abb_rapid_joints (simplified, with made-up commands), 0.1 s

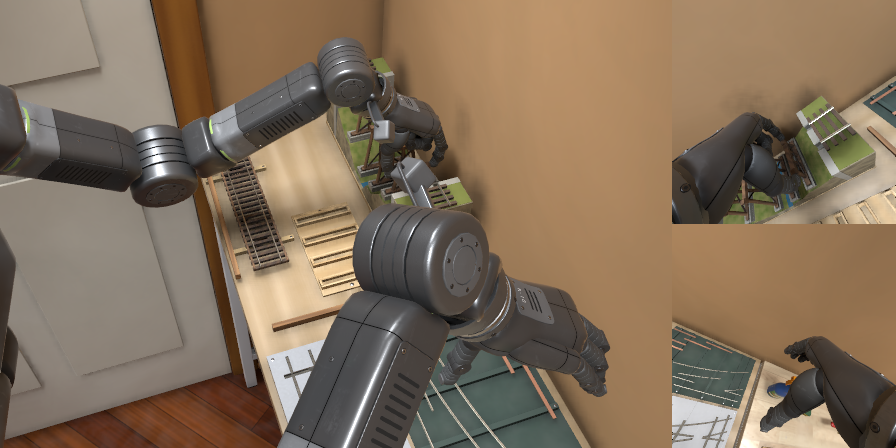R joints 97 34 -73 88 -114 89 -130, 571 -158 361, 0 0 -100, 100 0 0, 96, tips 15 -12 123, 21 106 124, 4 106 125, -13 107 122, -28 104 102. L joints 40 20 -5 81 15 -84 10, 603 336 119, 0 0 -100, -99 -16 0, 39, tips 15 -11 124, 15 -84 125, 6 -45 63, -10 -43 56, -22 -42 51. Torso joints 383. Base. Camera 365 -481 964, 9 64 -76, 99 -15 -1
T_ROB_R: MoveAbsJ [97.3,34.5,-72.7,87.9,-114.1,88.6,-130.0], v10, fine, tool0;
T_ROB_R: g_MoveTo 96.0;
T_ROB_R: Set_thumb [15.0,-12.0,123.1];
T_ROB_R: Set_index [21.1,105.6,124.2];
T_ROB_R: Set_middle [4.0,106.3,125.3];
T_ROB_R: Set_ring [-12.5,106.7,121.6];
T_ROB_R: Set_little [-28.1,104.4,102.2];
T_ROB_L: MoveAbsJ [40.3,20.0,-4.8,80.8,14.7,-83.6,9.5], v10, fine, tool0;
T_ROB_L: g_MoveTo 38.6;
T_ROB_L: Set_thumb [14.6,-10.7,124.3];
T_ROB_L: Set_index [14.7,-83.9,125.2];
T_ROB_L: Set_middle [6.3,-44.7,62.7];
T_ROB_L: Set_ring [-10.0,-43.1,55.6];
T_ROB_L: Set_little [-21.7,-41.5,51.2];
Set_torso [382.8];
Set_base [0.0,0.0,0.0];

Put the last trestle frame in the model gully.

T_ROB_R: MoveAbsJ [97.3,34.5,-72.7,88.0,-114.1,88.6,-130.0], v10, fine, tool0;
T_ROB_R: Set_thumb [14.9,-12.0,123.1];
T_ROB_L: MoveAbsJ [42.3,20.6,-4.6,83.7,15.3,-88.3,9.8], v150, fine, tool0;
T_ROB_L: g_MoveTo 50.8;
T_ROB_L: Set_thumb [14.6,-0.2,124.3];
T_ROB_L: Set_index [14.7,-94.0,125.2];
T_ROB_L: Set_middle [6.3,-43.2,68.2];
T_ROB_L: Set_ring [-10.0,-42.6,59.1];
T_ROB_L: Set_little [-21.3,-40.0,54.7];
Set_base [-0.1,0.2,0.0];
